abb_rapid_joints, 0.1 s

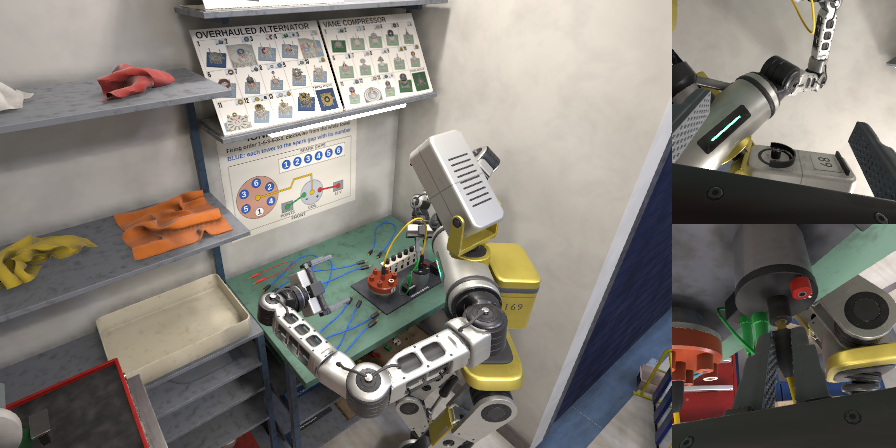R joints 50 133 -99 121 -41 66 46, 85 -397 117, -1 65 -76, -100 -1 1, 14. L joints 82 33 -76 77 -16 92 -130, 388 38 344, -69 -71 -13, 41 -53 74, 110. Torso joints 409. Base. Camera 342 911 1043, 4 -86 -52, -100 -5 -1
T_ROB_R: MoveAbsJ [50.4,133.1,-99.1,120.5,-41.0,66.3,46.2], vmax, fine, tool0;
T_ROB_R: g_MoveTo 13.6;
T_ROB_L: MoveAbsJ [82.3,32.8,-75.7,77.4,-15.7,91.8,-130.3], vmax, fine, tool0;
T_ROB_L: g_MoveTo 110.0;
Set_torso [409.3];
Set_base [0.0,0.0,0.0];

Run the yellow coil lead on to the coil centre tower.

T_ROB_R: MoveAbsJ [50.4,132.3,-100.0,120.3,-41.3,65.3,46.0], vmax, fine, tool0;
T_ROB_R: g_MoveTo 0.0;
T_ROB_L: MoveAbsJ [82.3,32.7,-75.7,77.3,-15.7,91.8,-130.3], vmax, fine, tool0;
Set_base [-0.1,0.1,0.0];
